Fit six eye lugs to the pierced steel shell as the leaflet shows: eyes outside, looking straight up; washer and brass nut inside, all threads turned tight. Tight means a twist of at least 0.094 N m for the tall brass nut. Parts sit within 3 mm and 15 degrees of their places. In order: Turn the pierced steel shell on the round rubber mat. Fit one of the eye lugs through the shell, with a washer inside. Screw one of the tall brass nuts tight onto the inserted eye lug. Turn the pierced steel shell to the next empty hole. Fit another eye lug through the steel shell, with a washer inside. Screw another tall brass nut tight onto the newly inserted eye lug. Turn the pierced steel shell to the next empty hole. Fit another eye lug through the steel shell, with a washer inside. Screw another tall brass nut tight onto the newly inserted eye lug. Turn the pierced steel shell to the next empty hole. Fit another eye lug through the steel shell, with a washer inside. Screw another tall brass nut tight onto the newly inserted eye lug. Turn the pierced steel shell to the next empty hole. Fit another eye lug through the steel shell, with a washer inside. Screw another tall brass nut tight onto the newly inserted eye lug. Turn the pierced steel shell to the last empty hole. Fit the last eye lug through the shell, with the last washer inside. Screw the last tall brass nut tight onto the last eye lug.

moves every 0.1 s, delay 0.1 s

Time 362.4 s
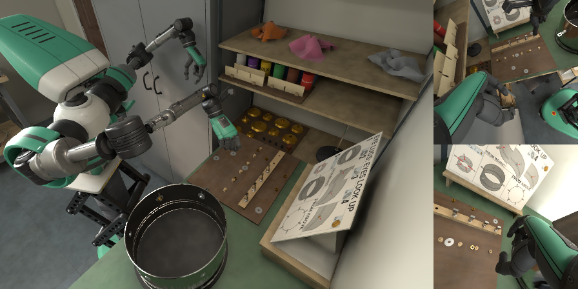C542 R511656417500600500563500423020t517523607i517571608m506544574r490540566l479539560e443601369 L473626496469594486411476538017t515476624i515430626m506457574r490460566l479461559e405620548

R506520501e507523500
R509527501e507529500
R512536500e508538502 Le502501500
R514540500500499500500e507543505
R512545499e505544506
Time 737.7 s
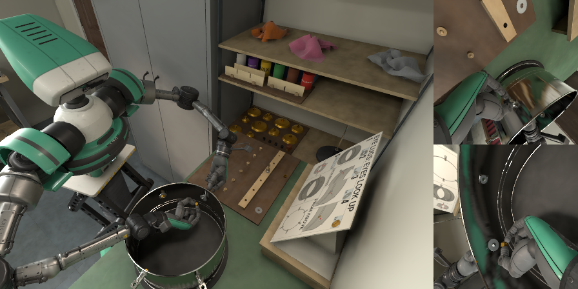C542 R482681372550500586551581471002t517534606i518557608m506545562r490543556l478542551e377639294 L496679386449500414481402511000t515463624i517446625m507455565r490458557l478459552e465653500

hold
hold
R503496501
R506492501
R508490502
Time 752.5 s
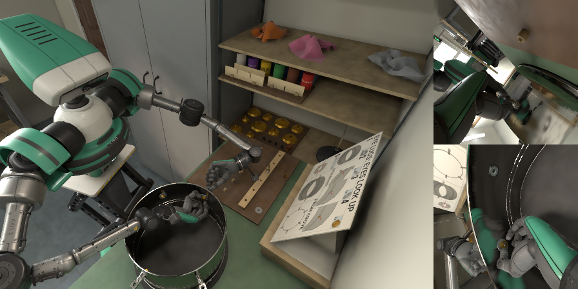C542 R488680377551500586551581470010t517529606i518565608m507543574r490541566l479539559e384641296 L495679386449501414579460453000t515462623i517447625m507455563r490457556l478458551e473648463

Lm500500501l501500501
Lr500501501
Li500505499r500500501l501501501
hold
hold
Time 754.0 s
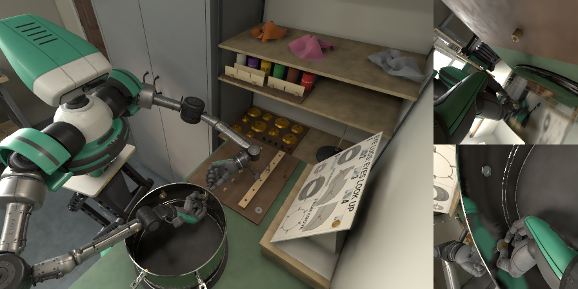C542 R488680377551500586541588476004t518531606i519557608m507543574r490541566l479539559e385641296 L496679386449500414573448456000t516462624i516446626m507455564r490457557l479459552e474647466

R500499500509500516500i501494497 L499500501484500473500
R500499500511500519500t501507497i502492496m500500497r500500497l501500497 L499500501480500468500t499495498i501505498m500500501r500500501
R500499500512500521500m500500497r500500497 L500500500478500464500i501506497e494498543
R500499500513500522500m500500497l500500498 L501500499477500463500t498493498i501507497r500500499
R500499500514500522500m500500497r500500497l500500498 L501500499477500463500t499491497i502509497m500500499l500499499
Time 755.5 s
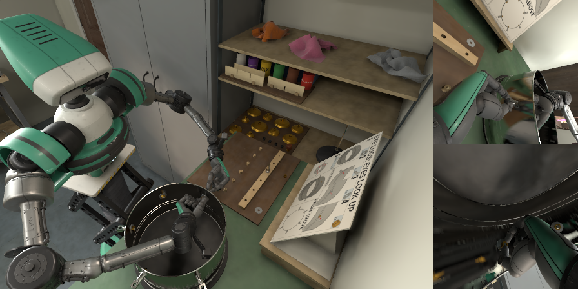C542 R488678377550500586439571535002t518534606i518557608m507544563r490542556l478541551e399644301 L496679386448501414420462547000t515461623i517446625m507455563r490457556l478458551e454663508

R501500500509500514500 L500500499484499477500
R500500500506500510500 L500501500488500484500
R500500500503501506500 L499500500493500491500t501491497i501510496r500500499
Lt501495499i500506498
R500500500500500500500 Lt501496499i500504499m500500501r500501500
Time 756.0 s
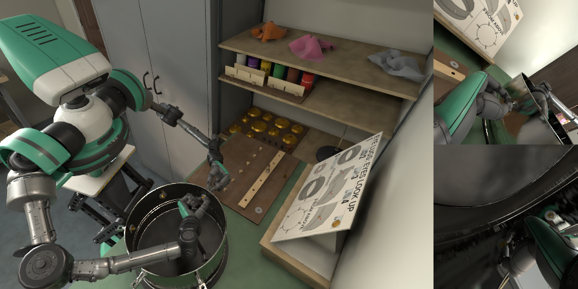C542 R488678377551500586427553543002t518534606i518557608m507544563r490542556l478541551e403646304 L496679386450501414414500550000t515461623i517447625m507455563r490457556l478458551e443680501

Lr500501501l500500501
Li501505498
Rt500504498i501494497r500501500l500501500 Lm500500501r500500501l501501501
R500500500t500501499i500498499r500501500l500501500 L500500500501501502500
R499500499499500498500t500499500i500501500r500499500l500499500 L500500500503501505500
R499500499496500494500t500498500i500502500r500499500l500499500 L499500500506500510500e512484511
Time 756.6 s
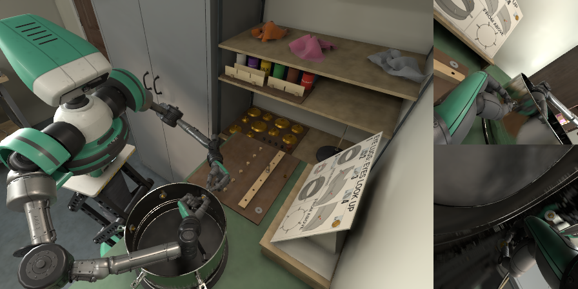C542 R488678377551500586427553543002t518534606i518558608m507544563r490542556l478542551e403646304 L496679386449500414414499551000t515462624i517446625m507455564r490458557l478459552e443680501

R499500499494500490500t500497501i500502500 L499500500509500516500
R500500500491500485500t500497501i500502500 L498500499515501524500
R500500500488500480500t500496500i499506499m500499503r500500502l501500502 L498500499520501532500t501493498i501507498
R499500500486500476500t500498499i499505499m500500506l501498503 L498500500525500538500t502492497i501508497m500500499r500500499l500499499
R499501499485500475500m500500506r500499506l501499505 L498500501527500542500t502491497i501510497
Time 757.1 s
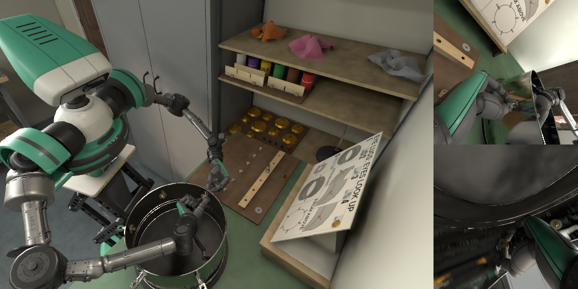C542 R488679377551500586441573535008t518530607i518562608m507544564r490541557l478541552e399644301 L496679386449500414422459547000t515462624i517446625m507455565r490458558l479459552e453665508

R499501500484500474500m499500506r500499504l500499503e487490492 L499500501528500544500t502490497i501511496r500499499e527465487
R499500500484500474500m499500505 L499500500528500544500t502488496i502512495m500500499
R499500500484500474500r500500502l500500502 L500499500528500543500i502512495r500499499
R499501500484500474500m500500502r500500502l501500502 L499499500527501543500
R500501500484500474500r500500502 L499499500527501544500
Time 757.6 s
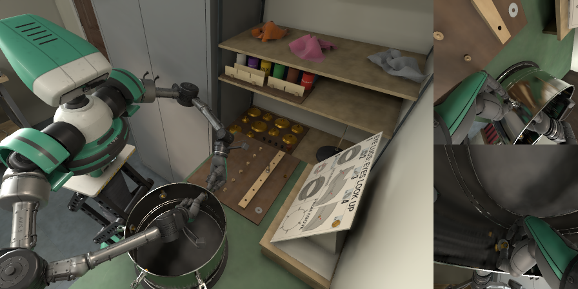C542 R488679377551500586482598511011t518529606i517565608m506544573r490540562l478539556e392641298 L496679386450500414479403512000t515462624i516447625m507455563r490457556l478458551e466649501

R500501500484500474500i500499500r500500502l501500502 L499499500527500544500e517491456
R501501500484500474500r500500502 L500498500527500544500
R500500500484500475500 L500498499526500543500
R500501500486500477500r500500501 L500499499524501540500
R500501500488500479500 L499499500520501534500
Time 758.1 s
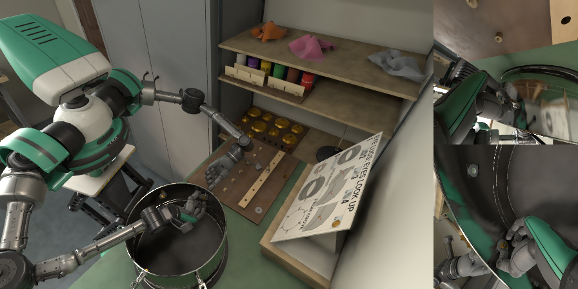C542 R488680377550500586529594483010t518529606i517565608m506543574r490540566l479539559e387639296 L496679386450501414554422468000t515462624i516447625m507455563r490457556l478458551e474646479

R500500500491500484500 L499499500515500526500
R500499500494501490500 L499500500510500517500
R500499500497501495500 L499500500504500508500
L499500500501500503500t502491497i502508497
R500500500 Lt502495498i501504499
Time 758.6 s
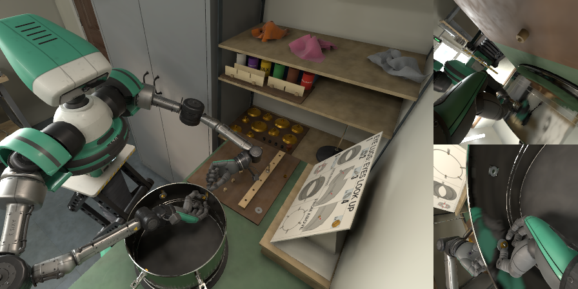C542 R488680377551500586551581471010t518529606i517565608m506543574r490540566l479539559e384643296 L495679386449501414579459453000t515462624i516447625m507455563r490457556l478458551e474648463

Lm499500501r500501501
Lt501495499l500500501
Ri500499500
R500500500501500503500t500505500i501495500 L500500500499500499500m500501501
R500499500504500507500 L500500500499500498500
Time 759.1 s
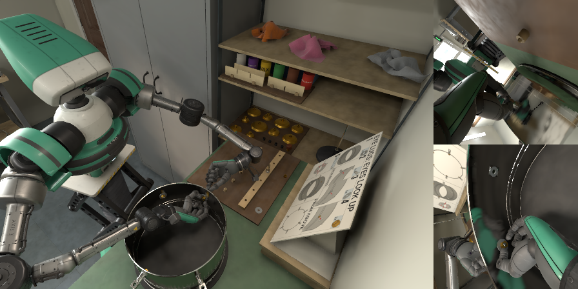C542 R488680377551500586551581470010t518529606i518565608m506543574r490540566l479539559e384643296 L495679386449500414579460453000t516462624i517446625m506455564r490458557l478458552e473648462

R500498500505500509500i501495500 L500500500499500497500
R500499500505500509500t500497500i500495500 L500499500498500497500
R500500500504500506500i500495500 L500499500498500497500
R500500500502500503500i500495500 L500500500498500498500
R500499500502499504500t500502500i500499499 L500500500496500494500
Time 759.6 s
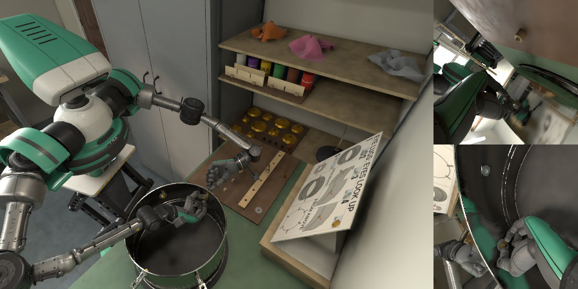C542 R488680377551500586540589477005t518530606i518558608m506543574r490540566l479539559e385640296 L495679386449500414577455454000t516462624i517446626m506456565r490458557l478458552e474647464

R499499501504499506500t500506498i501497497m500500498r500500498l500500498 L499500500493500489500
R499499501506500510500t500508497i501495496m500500497r500500497 L499500500489500482500e502494527
R500499501508500514500m500500497l501500497 L500500500485500475500
R500499500510500517500t500507497i501492496m500500497r500500497 L500500500481500469500
R500499500512500520500m500500497r500500497l501501497 L500500500479500465500t500495498r500500501l501501501
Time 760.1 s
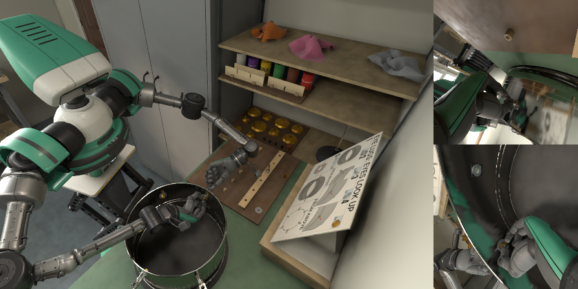C542 R488680377551500586526595484002t518533606i518557607m506544571r490540563l479539557e387639296 L496679386449500414562431463000t516462624i517446626m506456565r490458557l478458552e474646474

R500499501512500521500i502491496m500500497 L500500500478500463500t500493497i501507497l501501500
R500499501513500521500m500500497r500500497l500500498 L500500500477500463500t500492497i501508497m500499499r499500499l500500499e489501541
R500498501513500521500m500500497l500500498 L500500500477500463500t500490497i501509497
R500498500513500521500i501492496m500500497r500501497l500500498 L500499499477500463500t500489496i501510496r500499498
R501498500512500520500 L500499499477500463500t500488495i502512495m500500499
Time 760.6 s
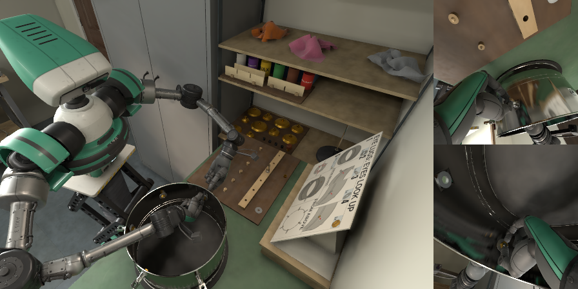C542 R488679377551500586490599506002t518534606i519557608m506544566r490540559l479540554e391640297 L496679386449500414504400497000t516462624i517446625m506455564r490458557l478459552e470647495

R501499500512500520500t501506497m500501498l500501498 L500499499476499463500
R501499501513500521500i501491495m500501498r500501499e514503506 L500499499476499463500
R501499501513500521500 L499499499476500463500t500488496
R501499501513500521500 L499499499476500463500
R501499500512500521500i502492495r499501499l500501500 L499498499476500464500
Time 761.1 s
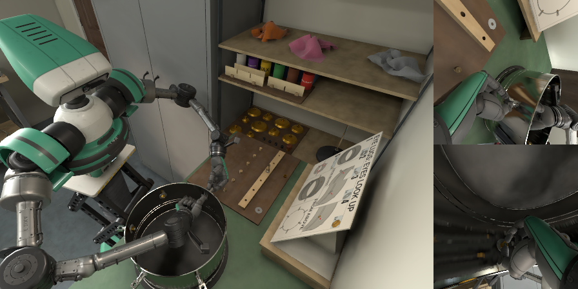C542 R488679377550500586455585527002t518534606i518557608m506545563r490542557l478541551e397642300 L496679386449501414441427535000t516462623i516447625m506455563r490457556l478459551e460655507

R501499500511501520500 L499498498477500466500
R501499501511501518500 L500499499479499469500
R501499500509500514500 L500500499483499474500e472540484
R501500500506500511500 L500500500487500481500
R501500500503500507500 L500499500491500489500t500489496i502511496
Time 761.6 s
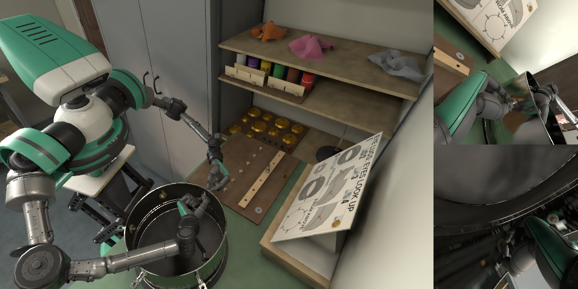C542 R488678377551500586430559541002t518534606i519558608m506545563r490542556l478542551e402645303 L496679386449502414414487550000t516461623i516447625m506455563r490457556l478459551e447675505

Lt499493498i501507498m500500499
Lt500496499i501504499m501500500
Lt500496499m500500501r500501501
Rt500504498 L499500500l501500501
R500500500t500502499i500496498 L499500500501500501500m500500502
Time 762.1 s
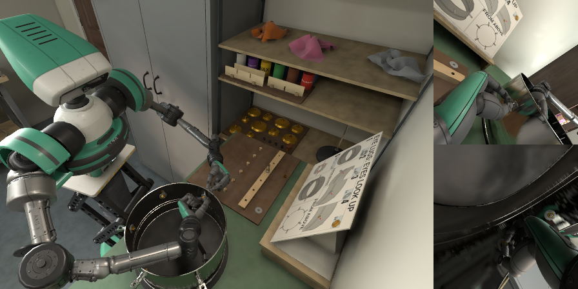C542 R488678377550500586427553543002t518534606i519558608m506545563r490542556l478542551e403646304 L496679386449500414414500551000t515462624i517446625m507455563r490457556l478459551e443679502

R500500500499500499500t500499500i500501500 L499500500502500503500
R500500500498500496500 L499499499504500507500
R499500499496500492500t500498500i500502500 L499500499507501512500r500500501
R499500500492500487500t500497501i500502500 L499500499512501520500t500494498
R499501500489500482500t500496501i500504500 L498500499518501528500t501493498i501507498
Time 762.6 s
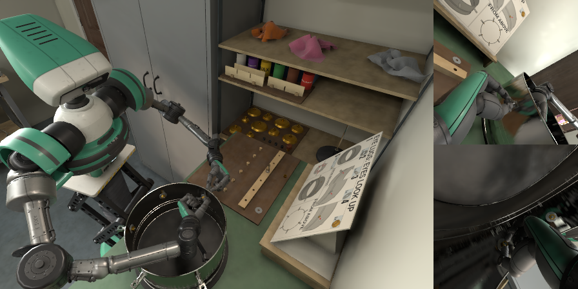C542 R488678377550500586430558541004t518533606i519559609m506545563r490542556l478542551e402645303 L496679386449500414414488550000t515462624i517446625m507455565r490458557l478459552e446676504

R499501500487500478500t500497500i499505499m500499505r500499502l501498502e489490492 L498500500523500536500t502492497i501508497m500500499r499500499
R499501499485500476500m500498507r500498506l500499503 L498501500526500541500t502490497i501510496m500500498r499499498l500500499
R499500499484500474500m500498507r500500505l501498506 L498501500527500543500t503489496i502511495e528460492
R499501499484500474500t499500500m500500506r500499503 L499500501528500543500t503488495i502512495
R499500500484500474500m500501504r500500502l500500502 L499499501528500544500
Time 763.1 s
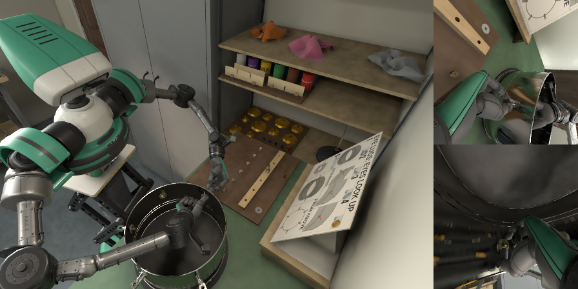C542 R488679377551500586460588524010t518529606i518565608m506543569r490541561l478540555e396641299 L496679386449499414444424533000t515462624i517447625m507455564r490457556l478459551e461653507

R500500500484500474500m500501503r500500502l500500502 L500499501528500544500
R500501501484500474500r500500502 L500499500527501544500t502488496
R500501500484500474500r500500502l501499502 L500498500527501544500e518490458
R500501500484500474500r500500502 L500499500527501544500
R500501500484500474500r500500502 L500498500527500543500
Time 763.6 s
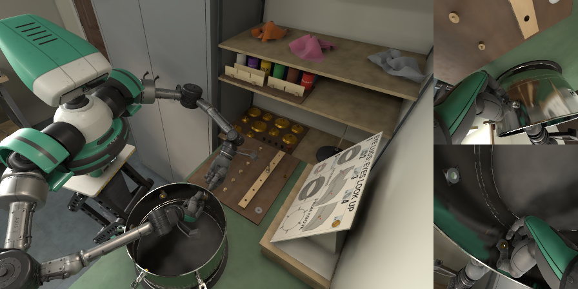C542 R488680377550500586506600496010t517529606i518565608m506543574r490541564l478539559e389639296 L496679386450500414519402489000t515462623i517447625m507455563r490457556l478459551e472646491

R500501500485500475500l500500501e493497498 L499499500525500541500
R500501501487500478500 L499499501522500538500
R500500501490500482500 L499499501517500530500
R500500500492500487500 L500500500513501521500
R500500499495501492500 L500499500507501512500i502510496
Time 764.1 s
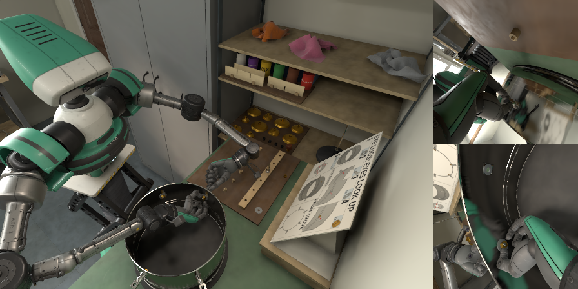C542 R488680378550500587545585474010t517529606i518565608m506543574r490541566l478539560e385640296 L495679386450500414574448457000t515462623i517447625m507455563r490457556l478459551e474646468

L500499501502500505500t502493498i501506498m500500499
L499500501t501496499i500503499m499500500
Li500504499m500500501r500500501
Rt500501500i500499500 Ll501500501
R500500500500500501500t500505500i500495500 Lm500500502r500501501
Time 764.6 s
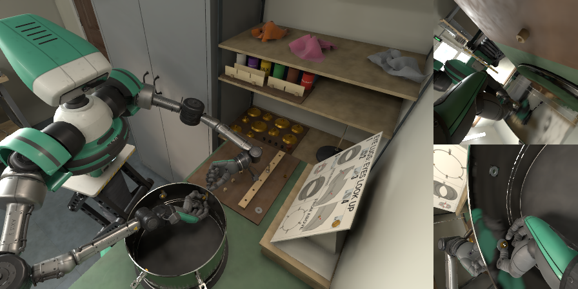C542 R488680377551500586551581470010t517529606i518565608m506543574r490541566l478539560e384643296 L495679386449500414579460453000t515462624i516446625m506455563r490457556l478459551e474647463

R500499500501500502500 L500500500499500498500
R500499500502500503500i500495500 L500500500498500497500
R500499500502500504500t500497500i500495500 L500499500498500497500
R500500500502500503500i500495500 L500500500499500498500
R500500500501500502500i501495500 L500500500499500498500
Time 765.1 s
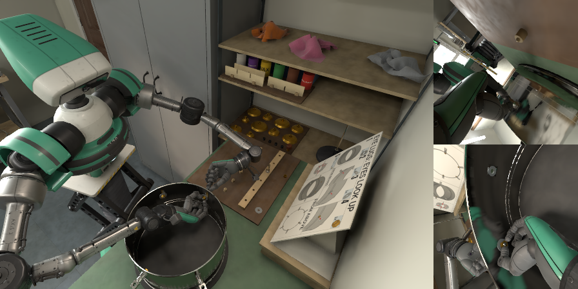C542 R488680377551500586548583472004t517533606i518559608m506543574r490541566l478539560e385641296 L495679386449500414577456454000t515462624i516446625m506455565r490458558l479459552e474647464

R500500501502500504500t500501500i500499499 L500500500496500494500
R499499501504500507500t501505498i501497497m500500498r500500498l501501498 L500499500493500488500
R499498501507500511500t501508497i501495496m500500497r500500497l501500497 L500500501489500481500e503494526
R500499500509500515500m500500497l501500497 L500500501485500475500
R500499500511500518500t500507497i501492496m500500497r500500497l501500497 L499500500481500469500t500494498i501506498
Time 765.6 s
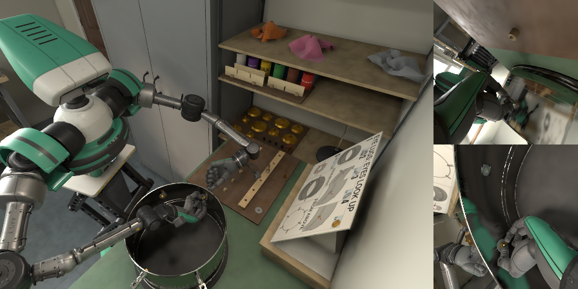C542 R488680377551500586538590477002t518533606i519557607m506543572r490541564l479539558e386639295 L496679386449500414569440459000t516462624i516446625m506455565r490458558l479459552e475646471

R500499500512500521500m500500497r500500497 L500499500478500465500t500492497i501507497m500500499
R500498500513500522500m500500497l500500498 L500500500477500463500t500491497i501509497r500499499l500500499e492499542
R501498500514499522500m500500497r500500497l500500498 L500500500477500463500t500490496i502510496m500500498
R501499501514500522500 L500500500477500463500t500488496i502511496
R501499501514500522500m500500497r500501497l500501498 L500500499477500463500i502512495r500500499
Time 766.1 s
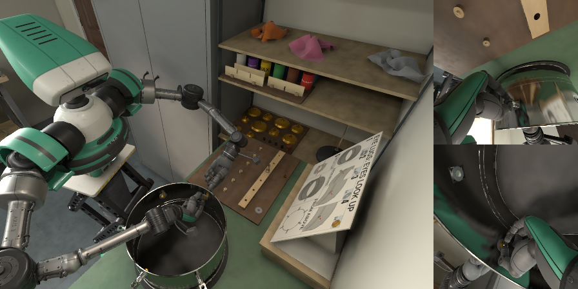C542 R488679377551500586503600498002t517534606i518557608m506544567r490541560l479539555e390638296 L496679386449500414517402490000t516462623i516446625m506455564r490457557l478459551e471645491

R501498501513500522500 L501499499477500463500e484508531
R501498501513500522500 L500499499477499463500
R501499500513500522500m500501498r500501498l500501499 L500499499476499463500
R501499500514500522500 L500499499476500463500
R501499501514500523500 L500499499476500463500
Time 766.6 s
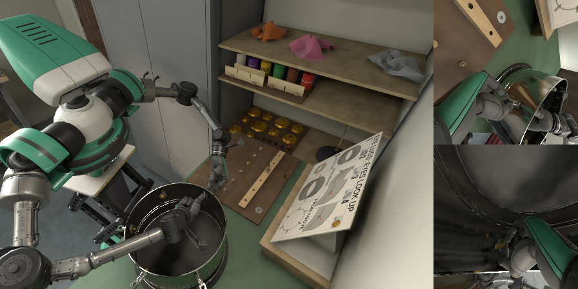C542 R488679378551500586464591521002t517534606i518557608m507544564r490542557l478540552e395640299 L496679386449501414452417528000t516462624i516447625m506455563r490457556l478459551e463651506

R501499501514500523500 L499499498476500464500
R501499500513500521500 L499499499477500466500
R501499501511500519500 L500499499479499468500
R501499501509500515500e510502506 L500499499483499474500
R501500501507500511500 L500499500487500481500
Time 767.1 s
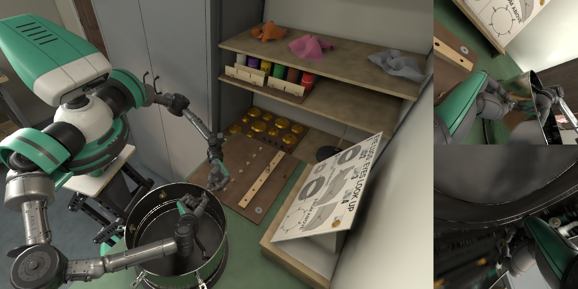C542 R488678377551500586434564539002t517534606i518558608m507545563r490542556l478541552e401644302 L496679386449501414416477550000t516461624i516447625m506455563r490457556l478459551e450670507

R501500500504500507500 L499499500491500489500
hold
R500500501
hold
Rt501504498i502492496r500501499l500501499
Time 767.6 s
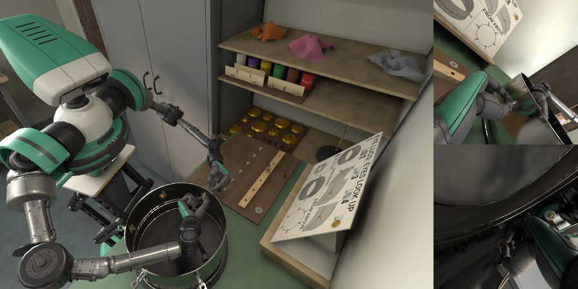C542 R488678377550500586427553543002t517534606i518558608m507545563r490542556l478541552e403645304 L496679386449501414414500551000t516461623i516447625m506455563r490457556l478459551e443679502

Rt501502499i501496498 L499499500500500501500
R500500500499500499500t500499500i500501500r500499500l500500501 L499499501501500503500
R500500500497500496500r500499501l500499501 L499499500504501507500
R499501500495500492500t499498500i499502500 L499499500508501512500e516479513
R499501500492500487500t500497501i500502500 L498500500513501520500
R499501500489500483500t500495501i500504500 L498500500518501528500
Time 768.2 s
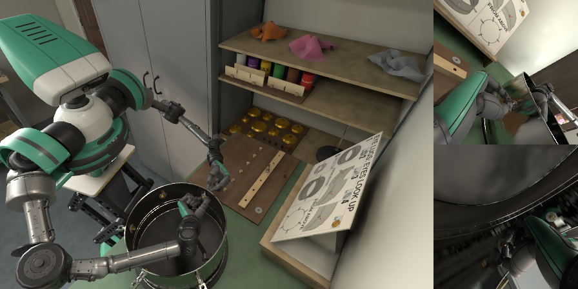C542 R488678377551500586430559541004t517533606i518559608m507545563r490542557l478541552e402644303 L496679386449500414415488551000t515461623i516447625m506455563r490457556l478459551e446675504

R499500499487500478500t500496500i499505499m500499505r500499502l501500502 L498500500522500536500
R499500499485500475500t500499500m500498507r500499506l501497503 L498501500526500541500e532448502
R499500500484500474500m500498507l501499505 L498501500528500543500
R499500500484500474500m500500506 L499500501528500543500
R499501500484500474500m500501504r500500502l500500503 L499500501528500544500
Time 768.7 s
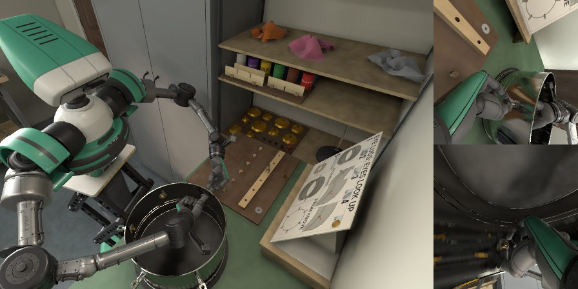C542 R488679378551500586460588524010t517529606i518565607m507543570r490541562l479539555e396641299 L496679386449500414444424533000t515461623i516447625m506455563r490457556l478459551e462652507

R499501500484500474500m500501503r500500502l500500502e487492494 L499499500528501544500
R500501500484500474500l500500502 L499499500527501544500
R500501500484500474500r500500502 L499499501527500543500e518490459
R500501500484500474500 L499499501527500543500
R500500500484500474500 L499499501527501544500
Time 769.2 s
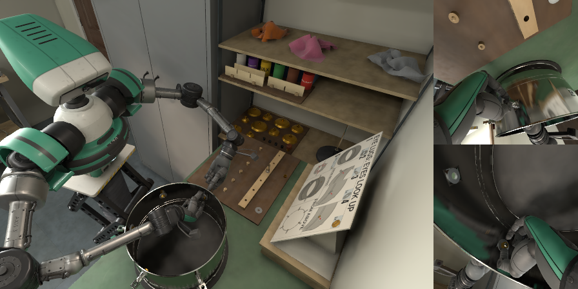C542 R488680377550500586506600496010t517529606i517565607m507543574r490541565l478539559e389638296 L496679386450500413519402489000t514461624i517447625m506455563r490457556l478459551e472644491

R500501500485500476500r500500501 L499499501525501542500
R500501501487500478500 L500499501523501537500
R500501501490500482500 L500499501518500529500
R499500501492500487500 L499499501512500521500
R500499500495501492500 L499499501507500512500t503488496i502510496
